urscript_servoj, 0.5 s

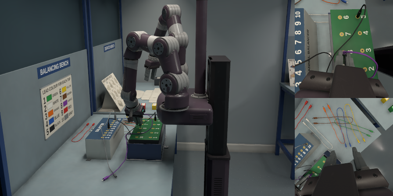R joints 60 -4 19 124 13 29 -36, 242 -452 330, 21 -14 -97, -57 -82 -1, 50. L joints -34 17 53 102 -82 -32 13, 262 -88 151, -14 -54 -83, -97 26 -1, 10. Torso joints 852. Base. Camera 9 1536 696, 12 -96 -24, -99 -12 -2
servoj([1.0431, -0.0732, 0.3338, 2.1630, 0.2337, 0.4980, -0.6231]) # right
rq_move(120) # right
servoj([-0.5916, 0.2910, 0.9231, 1.7879, -1.4349, -0.5557, 0.2314]) # left
rq_move(227) # left
set_torso([0.852])
set_base([0.000, 0.000, 0.0000])

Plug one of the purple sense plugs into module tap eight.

servoj([1.0432, -0.0705, 0.3322, 2.1619, 0.2338, 0.4985, -0.6233]) # right
servoj([-0.6043, 0.3096, 0.9475, 1.7547, -1.4060, -0.5542, 0.2118]) # left
rq_move(255) # left
